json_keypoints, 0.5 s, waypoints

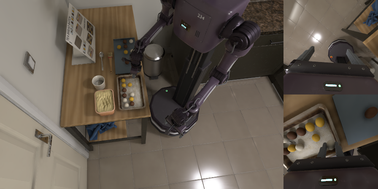R 313 -252 863, 8 -7 -99, -81 -59 -2, 27. L 423 240 911, 0 0 -100, 0 -100 0, 110. Base. Camera 824 379 2014, -33 -36 -87, -74 68 1
{"right": {"points": [303.3, -243.4, 982.1, 331.8, -238.6, 863.3, 294.0, -266.2, 862.4]}, "left": {"points": [423.8, 239.6, 1031.3, 423.6, 175.1, 911.1, 423.2, 305.1, 911.6]}, "base": [0.0, 0.0, 0.000]}

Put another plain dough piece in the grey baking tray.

{"right": {"points": [378.5, -202.8, 990.7, 402.7, -201.8, 871.1, 358.6, -210.9, 870.6]}, "left": {"points": [423.7, 239.9, 1031.2, 423.4, 175.2, 911.0, 423.0, 305.2, 911.4]}}
